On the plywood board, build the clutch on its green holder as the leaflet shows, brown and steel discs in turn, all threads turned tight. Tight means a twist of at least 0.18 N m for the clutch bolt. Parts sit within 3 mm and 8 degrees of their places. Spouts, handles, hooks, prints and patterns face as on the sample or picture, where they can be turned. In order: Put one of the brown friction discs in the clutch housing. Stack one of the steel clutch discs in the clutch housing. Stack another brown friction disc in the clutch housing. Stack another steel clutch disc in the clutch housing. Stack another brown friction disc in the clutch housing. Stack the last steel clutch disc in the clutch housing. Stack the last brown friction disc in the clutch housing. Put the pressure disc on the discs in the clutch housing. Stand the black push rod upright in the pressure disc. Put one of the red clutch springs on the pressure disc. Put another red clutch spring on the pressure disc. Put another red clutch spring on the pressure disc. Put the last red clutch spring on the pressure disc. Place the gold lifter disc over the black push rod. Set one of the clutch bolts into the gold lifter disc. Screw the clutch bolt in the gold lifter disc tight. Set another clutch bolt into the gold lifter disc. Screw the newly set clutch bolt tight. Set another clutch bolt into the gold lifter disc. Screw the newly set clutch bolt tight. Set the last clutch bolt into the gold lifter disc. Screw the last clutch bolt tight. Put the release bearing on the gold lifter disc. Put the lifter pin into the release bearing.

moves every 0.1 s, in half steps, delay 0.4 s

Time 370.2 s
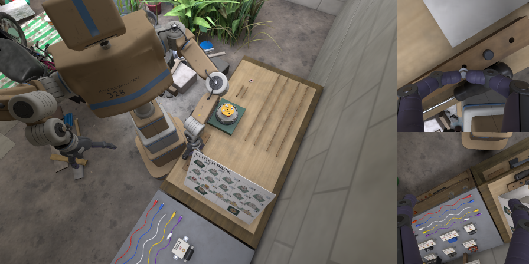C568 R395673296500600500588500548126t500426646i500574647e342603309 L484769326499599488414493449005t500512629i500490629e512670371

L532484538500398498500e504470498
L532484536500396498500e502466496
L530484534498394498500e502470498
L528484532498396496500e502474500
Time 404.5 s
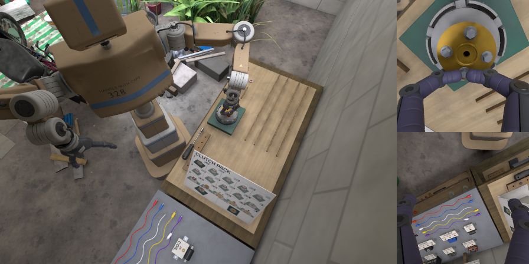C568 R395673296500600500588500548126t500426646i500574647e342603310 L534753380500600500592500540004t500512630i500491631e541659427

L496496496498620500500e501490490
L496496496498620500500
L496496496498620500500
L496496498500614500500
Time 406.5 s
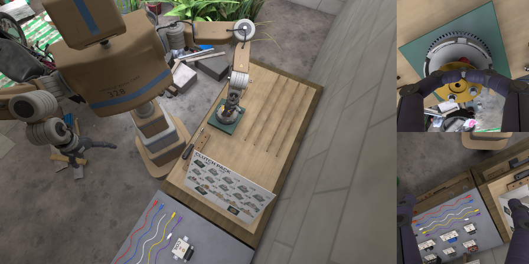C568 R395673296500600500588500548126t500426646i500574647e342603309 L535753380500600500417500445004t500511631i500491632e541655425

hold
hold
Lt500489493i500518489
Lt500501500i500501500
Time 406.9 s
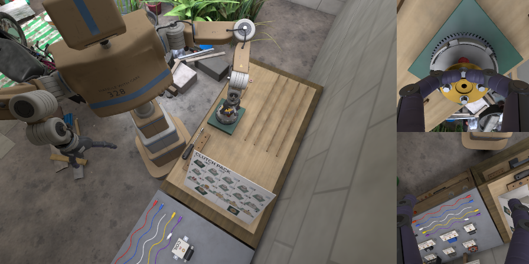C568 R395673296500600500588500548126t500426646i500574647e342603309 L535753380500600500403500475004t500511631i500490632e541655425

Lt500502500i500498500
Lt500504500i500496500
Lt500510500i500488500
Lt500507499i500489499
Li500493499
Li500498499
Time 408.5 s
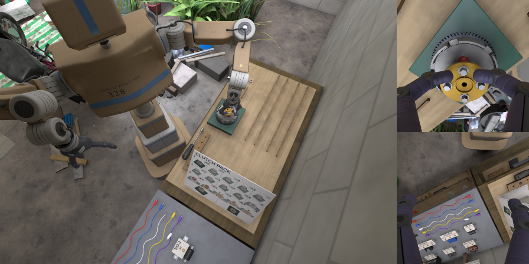C568 R395673296500600500588500548126t500426646i500574647e342603309 L535752380500600500403500476025t500521630i500480631e541655425

L542504574500460500500
L536504566500462500500
L534508562502460500500
L534512562502460500500
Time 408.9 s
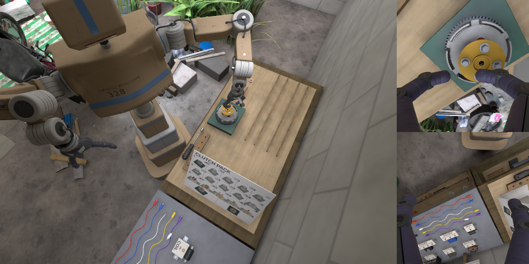C568 R395673296500600500588500548126t500426646i500574647e342603309 L541747391500600500409500459031t500524630i500476631e540654437

L531514560502460498500
L529516558500460498500
L529520556500460498500
L529520556500460500500
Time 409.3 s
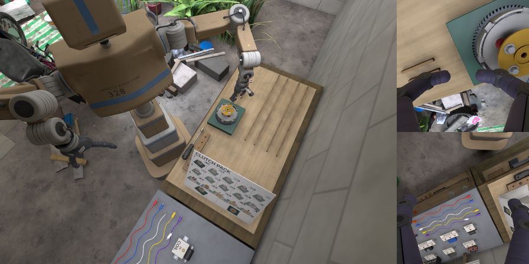C568 R395673296500600500588500548126t500426646i500574647e342603309 L550749405499600500424499435031t500524630i500476631e537656450

L531518554500462498500
L531518556500460498500
L529520554500462498500
L529520556502460500500
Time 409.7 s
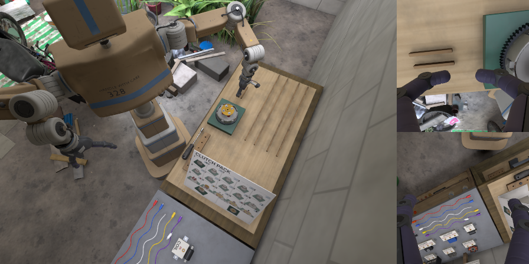C568 R395673296500600500588500548126t500426646i500574647e342603309 L556753415499600500443499418031t500524630i500476631e534658457

L531520556502460500500
L533522560500460498500
L536524564500460498500
L534524566500462498500
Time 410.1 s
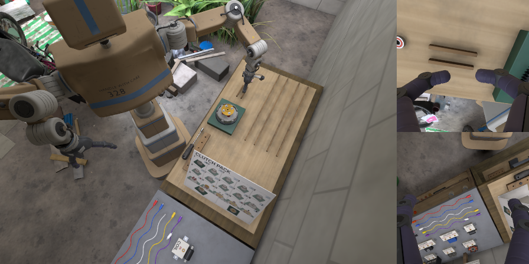C568 R395673296500600500588500548126t500426646i500574647e342603309 L564758428499600500472500404031t500524630i500476631e532659461

L536524568500464498500
L538524568500466498500
L529518554500474498500
L520510537500484498500
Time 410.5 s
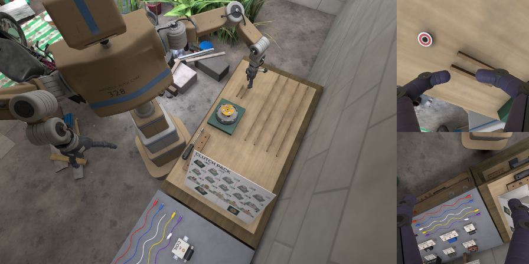C568 R395673296500600500588500548126t500426646i500574647e342603309 L571764441499600500501500400031t500524630i500476631e533660461

L507504520
L500498508
hold
L496496500502500500500
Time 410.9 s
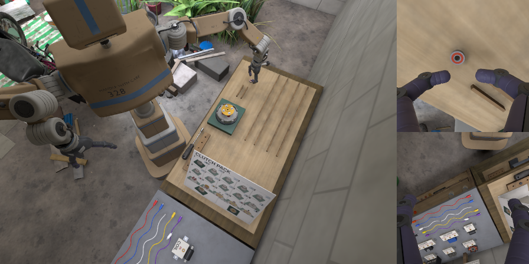C568 R395673296500600500588500548126t500426646i500574647e342603309 L578768452499600500521500402031t500524630i500476631e535662456

hold
L498496500500500500500
hold
hold
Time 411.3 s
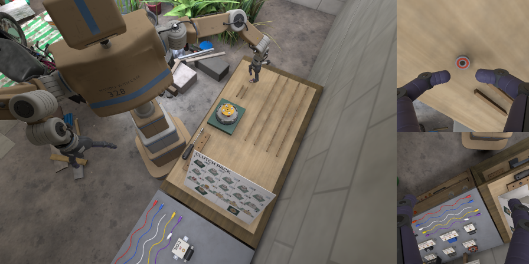C568 R395673296500600500588500548126t500426646i500574647e342603309 L580769455500600499524500403031t500524630i500476631e535662455

L496510502
L496524502
L496528502
L498524502
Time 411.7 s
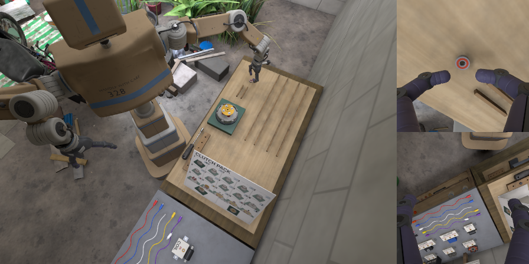C568 R395673296500600500588500548126t500426646i500574647e342603309 L580769455500600500524500403031t500524630i500476631e535663455

L496518502
L496512502
hold
L496500500
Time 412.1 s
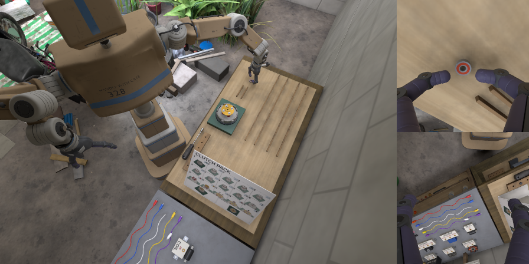C568 R395673296500600500588500548126t500426646i500574647e342603309 L580775455499600500524500403031t500524630i500476631e536665452

hold
hold
Lt500493500i500505500
hold
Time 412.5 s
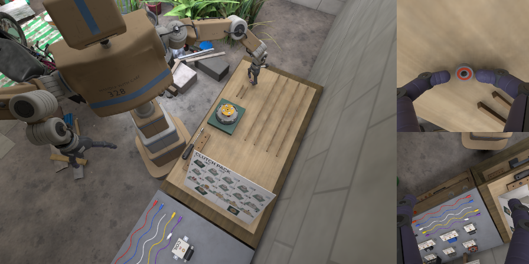C568 R395673296500600500588500548126t500426646i500574647e342603309 L580777455500600500524500403031t500524630i500476631e536667450

Li500505500
Li500505500
Lt500499500i500505500
Lt500503500i500501500
Lt500501499i500503498
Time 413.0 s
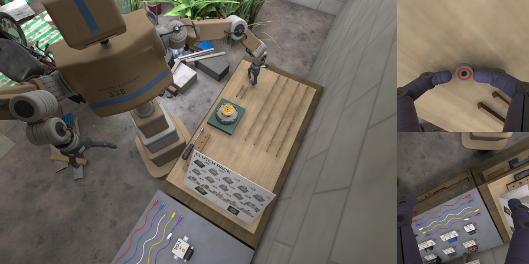C568 R395673296500600500588500548126t500426646i500574647e342603309 L580778455500600500524500403023t500519630i500479631e536668450

Lt500499498i500504497
Lt500496498i500507497
Lt500497499i500505498
Lt500496499
Li500506498
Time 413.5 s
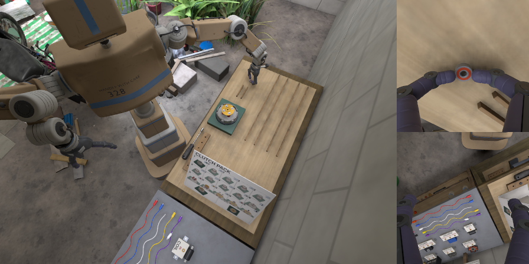C568 R395673296500600500588500548126t500426646i500574647e342603309 L580778455500600500524500403019t500519630i500484630e536667450

Lt500495498i500507497
L498494500i500508497
L498482500
L498466500
L492444492500496500500
L483428481500494500500
L463432454500486500500
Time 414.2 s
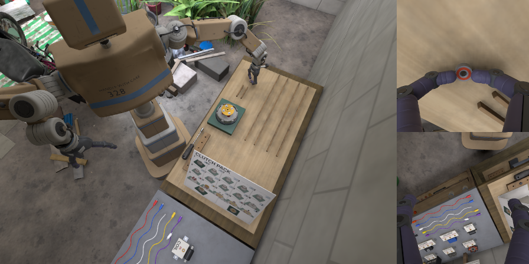C568 R395673296500600500588500548126t500426646i500574647e342603309 L580777455500600500524500403018t500518630i500484630e536667450

L446446429500480502500
L439458413500474502500
L437464407500470502500
L437468407500468500500
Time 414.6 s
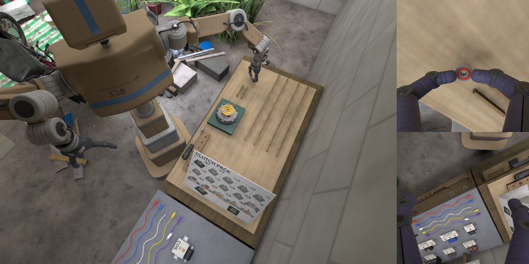C568 R395673296500600500588500548126t500426646i500574647e342603309 L579770454500600500525500403017t500518630i500485631e534661457

L435468408500466500500
L435466410500466502500
L435466410498464502500
L437468409498464502500
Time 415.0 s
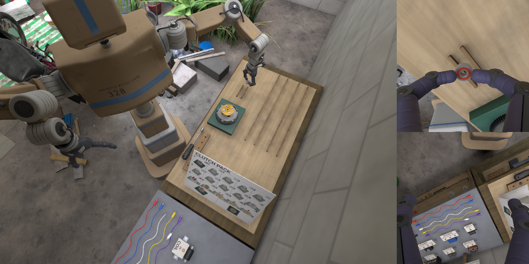C568 R395673296500600500588500548126t500426646i500574647e342603309 L569760439500600500540500408017t500518630i500485631e531659464

L437470409500466502500
L435470408500468502500
L435474412500470502500
L439486417500474500500
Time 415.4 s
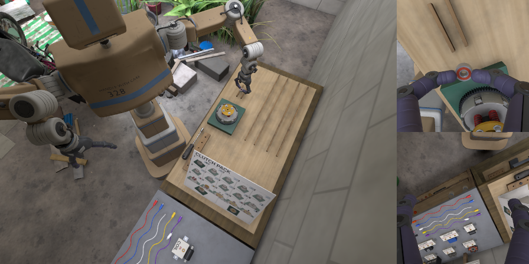C568 R395673296500600500588500548126t500426646i500574647e342603309 L554752418500600500563500422017t500518630i500485631e533658460

L446498423498478500500
L459508444498486502500
L474512467500492502500
L487508487
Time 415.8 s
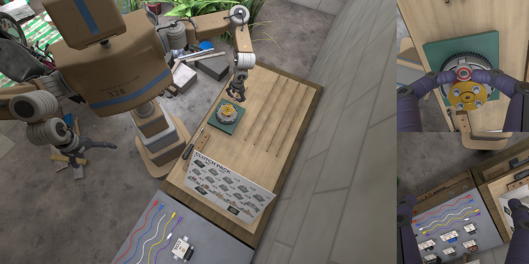C568 R395673296500600500588500548126t500426646i500574647e342603309 L541747399500600500579500439017t500518630i500485631e538657447

hold
L496498502498500500500
L498496502
hold
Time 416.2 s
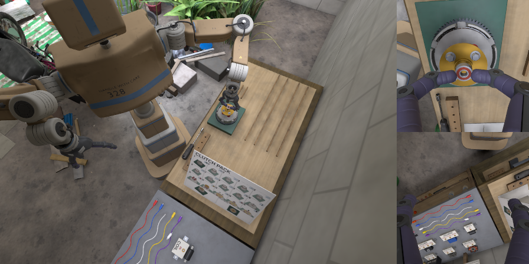C568 R395673296500600500588500548126t500426646i500574647e342603309 L533749386500600500585500448017t500518630i500485631e541658434

hold
L498502502
L496506502
L496506502
